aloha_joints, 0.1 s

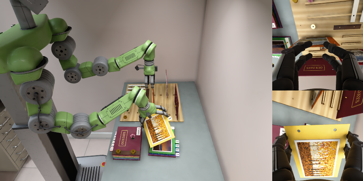R joints -12 -13 58 72 50 -114 45, 554 -48 136, 34 28 -90, 92 7 37, 126, tips 18 -77 144, 18 75 145, -18 76 145, -18 -77 144. L joints 0 5 83 26 121 149 17, 561 193 208, 0 -3 -100, 23 97 -3, 27, tips 18 21 147, 18 -21 147, -18 -21 147, -18 21 147. Torso joints 686. Base. Camera 464 -847 904, 0 82 -57, 100 -5 -7
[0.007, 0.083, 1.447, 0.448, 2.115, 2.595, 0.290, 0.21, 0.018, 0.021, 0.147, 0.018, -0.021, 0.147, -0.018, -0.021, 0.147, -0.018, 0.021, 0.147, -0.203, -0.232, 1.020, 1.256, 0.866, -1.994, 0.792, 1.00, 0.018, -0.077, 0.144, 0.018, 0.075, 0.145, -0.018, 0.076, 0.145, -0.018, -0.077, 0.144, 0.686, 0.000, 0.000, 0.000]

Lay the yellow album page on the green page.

[0.094, -0.039, 1.488, 0.510, 2.129, 2.567, 0.240, 0.21, 0.019, 0.021, 0.147, 0.018, -0.022, 0.147, -0.018, -0.022, 0.147, -0.018, 0.021, 0.147, -0.246, -0.127, 1.036, 1.078, 0.826, -2.110, 0.986, 0.96, 0.018, -0.066, 0.148, 0.018, 0.056, 0.151, -0.018, 0.056, 0.151, -0.018, -0.055, 0.151, 0.686, 0.000, 0.000, 0.000]
